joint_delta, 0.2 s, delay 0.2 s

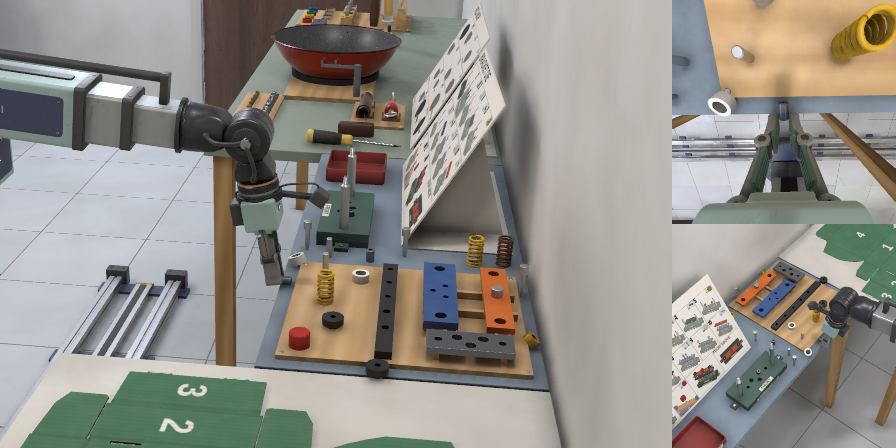R joints -1 84 47 47 0 -74 1, 641 13 820, 17 0 -98, 1 -100 0, 12. Torso joints 609. Camera 813 -1337 1487, -5 92 -39, 100 7 4

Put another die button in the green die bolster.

R418532485485392513419488
